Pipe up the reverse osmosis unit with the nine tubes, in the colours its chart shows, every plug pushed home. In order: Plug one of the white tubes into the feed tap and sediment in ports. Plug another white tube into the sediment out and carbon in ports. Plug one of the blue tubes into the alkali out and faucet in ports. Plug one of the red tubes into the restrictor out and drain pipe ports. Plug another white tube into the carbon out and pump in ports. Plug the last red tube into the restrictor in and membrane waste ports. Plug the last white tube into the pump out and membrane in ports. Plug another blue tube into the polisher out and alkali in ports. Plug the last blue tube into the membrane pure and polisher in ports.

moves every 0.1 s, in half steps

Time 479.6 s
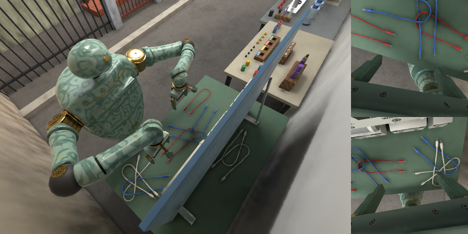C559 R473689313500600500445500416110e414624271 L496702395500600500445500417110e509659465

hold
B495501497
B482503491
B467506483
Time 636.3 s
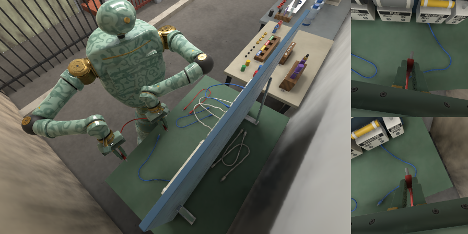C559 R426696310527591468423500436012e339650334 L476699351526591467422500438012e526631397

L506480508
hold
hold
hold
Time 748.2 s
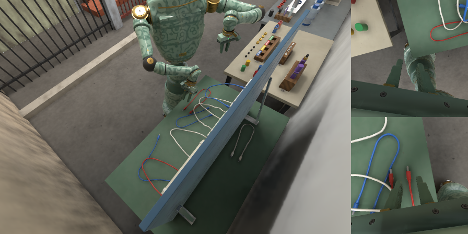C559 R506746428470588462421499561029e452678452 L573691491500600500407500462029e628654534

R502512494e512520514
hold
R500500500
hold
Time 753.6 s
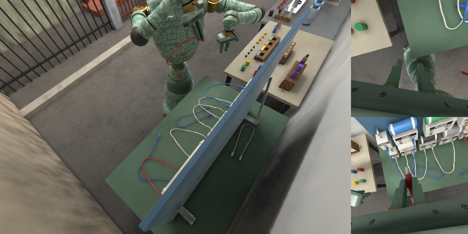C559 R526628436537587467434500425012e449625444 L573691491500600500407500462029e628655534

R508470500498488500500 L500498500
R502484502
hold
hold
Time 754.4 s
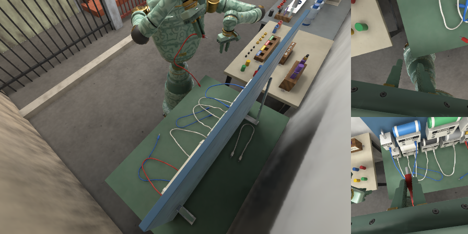C559 R527626436538587468437499422012e450623444 L573691491500600500407500462029e628654534

hold
hold
hold
hold
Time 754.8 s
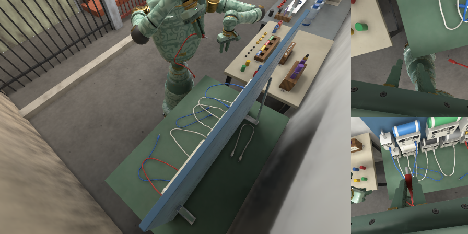C559 R527626436538587468437499423012e450623444 L573691491500600500407500462029e628654534

hold
hold
hold
hold
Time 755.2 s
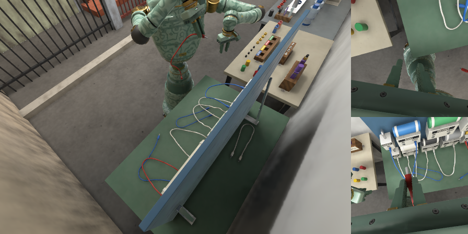C559 R527626436538587468437499423012e450623444 L573691491500600500407500462029e628654534

hold
hold
hold
hold
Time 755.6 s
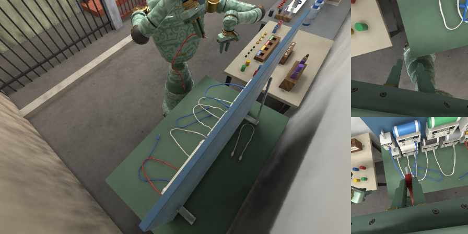C559 R527626436538587468437499423012e450623444 L573691491500600500407500462029e628654534

hold
hold
hold
hold
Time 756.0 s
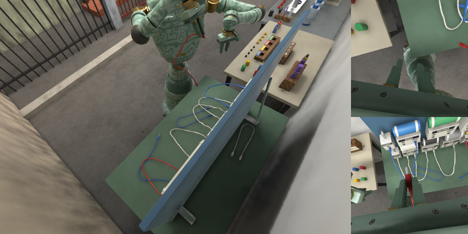C559 R527626436538587468437499423012e450623444 L573691491500600500407500462029e628654534

hold
hold
hold
hold
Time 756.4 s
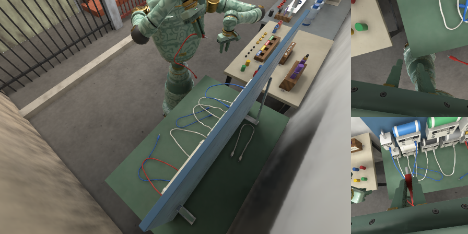C559 R527626436538587468437499423012e450623444 L573691491500600500407500462029e628654534

hold
hold
hold
hold
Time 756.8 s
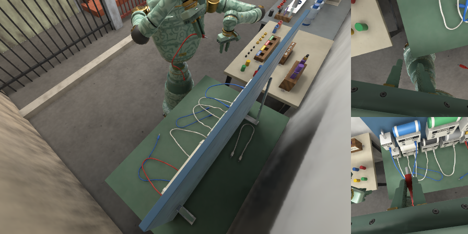C559 R527626436538587468437499423012e450623444 L573691491500600500407500462029e628654534

hold
hold
hold
hold
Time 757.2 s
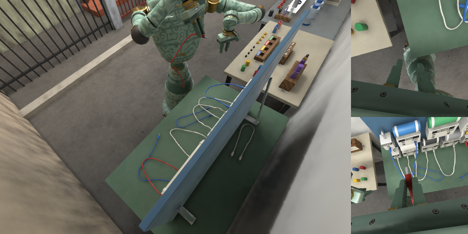C559 R527626436538587468437499423012e450623444 L573691491500600500407500462029e628654534

hold
hold
hold
hold
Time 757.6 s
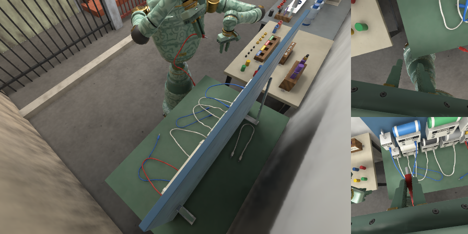C559 R527626436538587468437499423012e450623444 L573691491500600500407500462029e628654534

hold
hold
hold
hold
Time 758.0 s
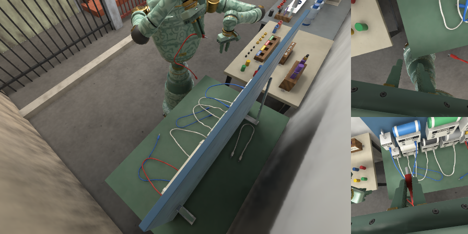C559 R527626436538587468437499423012e450623444 L573691491500600500407500462029e628654534

hold
hold
hold
hold
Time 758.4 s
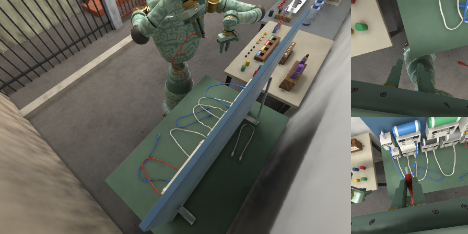C559 R527626436538587468437499423012e450623444 L573691491500600500407500462029e628654534

hold
hold
hold
hold
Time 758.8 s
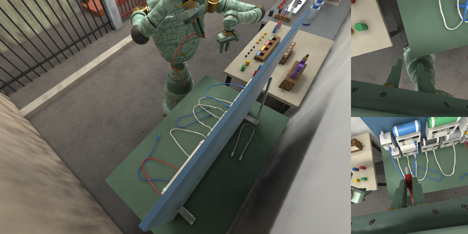C559 R527626436538587468437499423012e450623444 L573691491500600500407500462029e628654534

hold
hold
B501499500
B502496502
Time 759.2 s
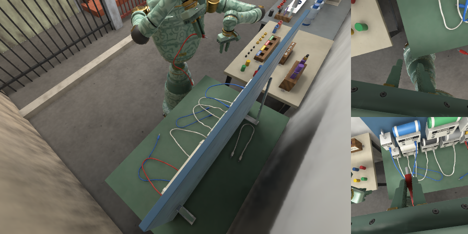C559 R527626436538587468437499422012e450623444 L573691491500600500407500462029e628654533

B504490506
B507485509
B510480511
B513475513
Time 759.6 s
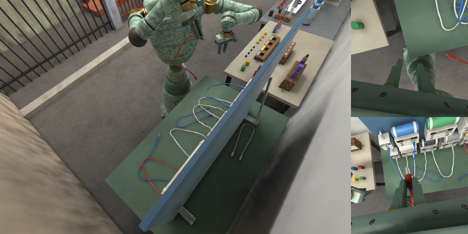C559 R524626432539587469439499421012e447623439 L568691488500600500408500460029e624654532

B515470516
B517466519
B519462522
B522457524
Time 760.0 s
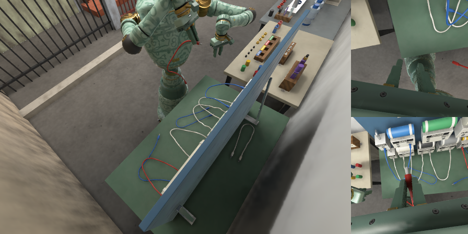C559 R518626422541587471444499417012e442623425 L559691481500600500411500454029e613654529

B524453525
B525451527
B527448529
B529445531
